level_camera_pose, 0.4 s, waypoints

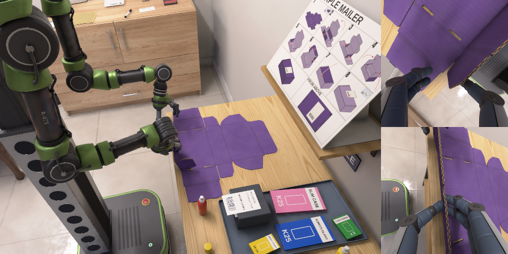R -137 899 832, 31 80 52, 89 -43 13, 0, tips 0 -8 144, 12 6 146, -12 5 145. L -166 912 1041, 24 97 4, -69 20 -70, 47, tips 0 31 145, 12 -31 146, -12 -34 146. Base. Camera 945, -5 68 73, 100 8 0
R466725458531580552589457513000t500500500i500500500m500500500 L458728510524597504431520430047t500500500i500500500m500500500 B500500500

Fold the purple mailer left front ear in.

R466725458530580552590457513000t500522488i500481490m500483491 L459728510524597504431520430044i500501500m500504500
